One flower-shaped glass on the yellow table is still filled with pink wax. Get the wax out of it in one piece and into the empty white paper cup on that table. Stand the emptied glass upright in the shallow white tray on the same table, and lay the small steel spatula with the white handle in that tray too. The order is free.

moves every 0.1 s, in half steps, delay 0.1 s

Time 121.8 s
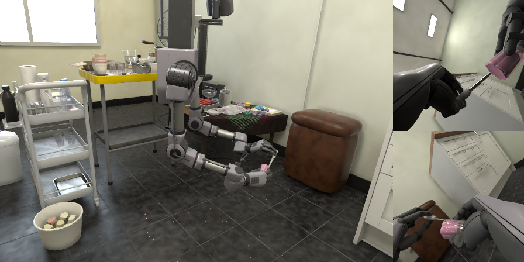C520 R594670565548515587588485454032t515524624i523570625m505571625r488543555l472540551e479629536 L613656588589524462502583556011t515468624i521442624m505443624r488457556l472460551e501629642

R501500498498494499500t506538484i500481494m499480492 L507492488510512500500
R504500498498494499500i500481494m499481492 L510490487511512499500
R503500500498494499500i500481494m499481492 L509490489510510497500
R500500500498494499500i500480494m499481492 L506492489508508499500
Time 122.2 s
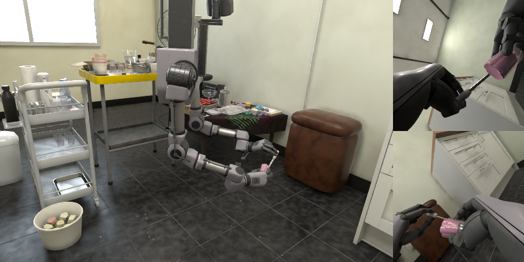C520 R594670565545515588589484457032t517524624i523571625m505570625r488543555l472540551e480629535 L613655586587526458506579562011t515468624i521442624m505443624r488457556l472460551e502629641

R499500502497494500500t502539484i500480495m499482493 L505494491507506501500
Ri500480495m499482493 L502494494506504499500
Ri500480495m499482493 L502496497
Ri500480495m499482493
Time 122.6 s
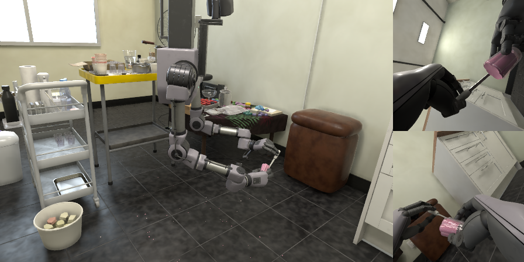C520 R595670565544516589590483459032t518524624i523571625m505570625r488543555l472540551e481629534 L614653584585528455509575565011t516468624i521442625m505443624r488457556l472460551e503629640

Rt501539483i500480494m499482492
R499502502i500480494m499482492
Ri500480494m499482492
Rt501538484i500480495m499482493
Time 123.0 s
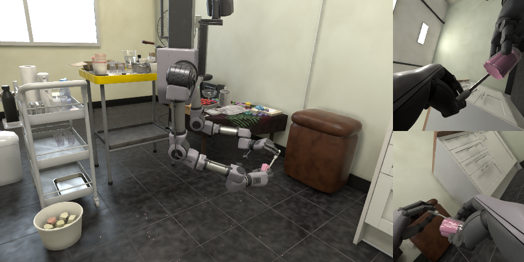C520 R595670565544516589590483459032t518524624i523571625m505570625r488543555l472540551e481629534 L614653584585529455509575566011t516468624i521442625m505443624r488457556l472460551e503629640

R499502502498496499500i500480495m499482492 L500502503494496501500
Rt500538483i500480495m499482492 L497506510490492503500
R498502503498498499500i500480495 L500506513492492501500
R498502503i500480495 L503500512496496499500
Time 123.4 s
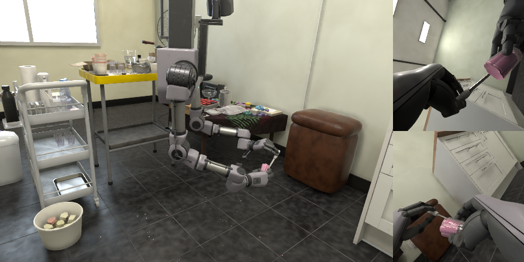C520 R595670565543515589590483459032t517524624i523571625m505570625r488543555l472540551e481629534 L614654585586528457507577563011t516468624i521442625m505443624r488457556l472460551e502629641

R500502503496498499500i500480495m499481492 L507496511
R502502501t503538484i500480495m499480492 L509494507498502499500
R502500501t505538484i500481495m499480492 L508494506502500501500
R499500502498500499500i500481495m499480492 L505492507503494505500
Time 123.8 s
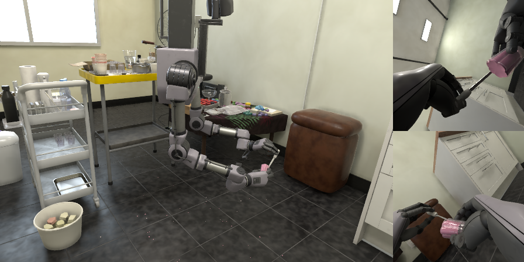C520 R595670565544516588589482459032t513524624i523571625m505571625r488543555l472540551e481629534 L615654587586527457506578562011t516468624i521442625m505443624r488457556l472460551e503629642

Ri500481495m499480492 L499494504507486513500
R497502500i500481495m499480492 L492496504512478520500
R500500500498500499500i500481495m499480492 L490494503514476521500
R501500498t506538484i500481495m499480492 L494492501514478518500
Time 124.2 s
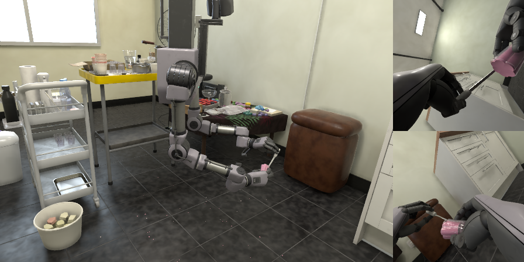C520 R595670566544517588589481459032t513524624i523570625m505571625r488543555l472540551e481629534 L615653589587536466495574567011t515468624i521442624m505443624r488457556l472460551e497630639

Ri500481495m499480492 L500494500510484513500
Rt507538484i500481494m499480492 L502496501
Ri500481494m499480492
R499500504i500481494m499480492
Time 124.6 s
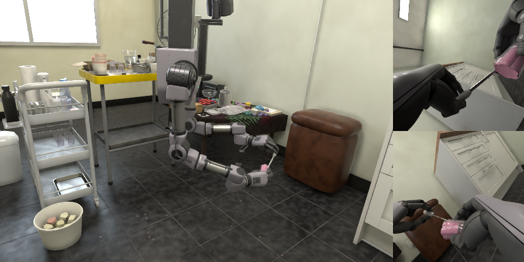C520 R595670565544517588589480459032t513524624i523570625m505571625r488543555l472540551e481629534 L614652589586547479480568570011t515468624i521442624m505443624r488457556l472460551e490629629

Ri500481495m499480492
Ri500481495m499480492 L498500499499498502500
Ri500481495m499480492
Ri500481494m499480492 L501500498500500500500
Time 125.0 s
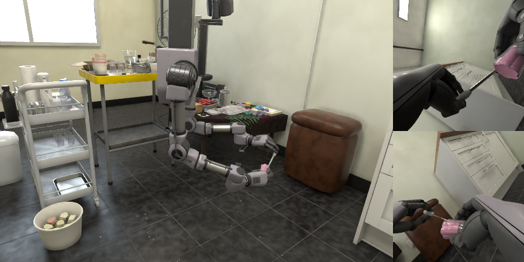C520 R595670566544517588589480459032t514524624i523570625m505571625r488543555l472540551e481629534 L614652590586547479479568570011t515468624i521443624m505443624r488457556l472460551e490629628

Ri500481494m499480492
Ri500481494m499480492
Rt507538484i500481494m499480492
R500498500502500501500i500481494m499480492 L498498499498500499500
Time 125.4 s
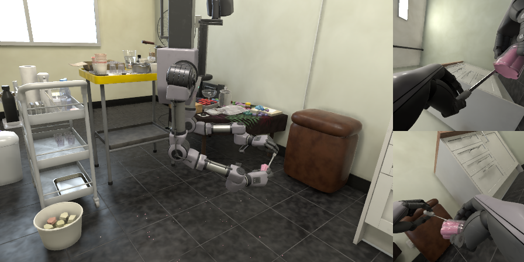C520 R595670566544517588589480459032t514524624i523570625m505571625r488543555l472540551e481629534 L614652590586547479480568570011t515468624i521442624m505443624r488457556l472460551e490629628

R496494499509502502500i500481494m499480492 L493494499494502498500
R493492499513502503500t505533487i500484495m499483493l500500499 L489490501491502495500
R492492501518502504500t504527491i501487497m499486495 L486490505491502493500
R492492501518504504500i501487497m499486495 L486488502490504490500
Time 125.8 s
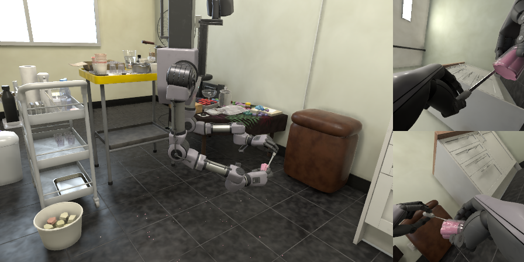C520 R594669566545512589589484457032t515524624i523570625m505571625r488543555l472540551e480629534 L613651590587544476482572567011t515468624i521442624m505443624r488457556l472460551e489629632

R492492501518504504500i501487497m499486495 L487482497495508483500
R493492499518502504500t504527491i501487497m499486495 L485476493499512479500
R493492499518502504500i501487497m499486495 L483474492501516476500
R493492499518504504500i501487497m499486495 L483474492503518474500
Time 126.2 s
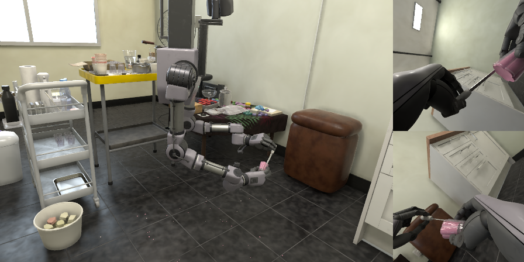C520 R592667566547501588588493453032t515524624i523571625m505571625r488543555l472540550e478629535 L609646589590533470495575566011t515468624i521442624m505443624r488457556l472460551e489629638

R492492501516504502500i501487497m499486495 L485476493503518477500i499518492m500514494
R494492501513502503500i501487497m499486495 L489480494502514481500
R497496500i501487497m499486495 L494488495501508488500
R498498499503500500500i501487497m499486495 L498496496499504494500
